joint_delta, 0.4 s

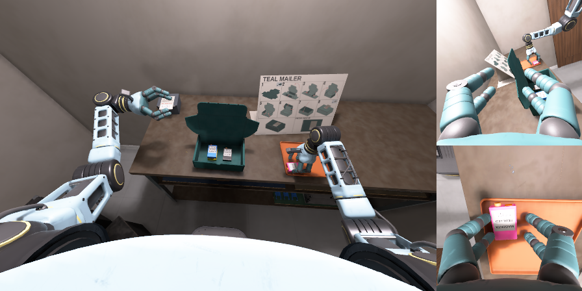R joints 12 29 -7 91 31 -100 5, 455 -344 832, 0 0 -100, 100 3 0, 54, tips 19 -36 131, 19 34 131, -19 34 131, -19 -34 131. L joints 38 20 13 57 97 -106 -18, 556 230 1074, 10 -99 -4, -90 -8 -43, 48, tips 18 32 130, 19 -32 131, -19 -32 131, -19 32 131. Torso joints 766. Base. Head 4 56. Camera 124 4 1454, 55 3 -83, 6 -100 0

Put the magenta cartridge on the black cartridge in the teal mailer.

R500497496484496516496490t500505500i500493500m500492500r500507500 L500500500500500500500501t500500500i500501500m500500500r500501500 B500500500
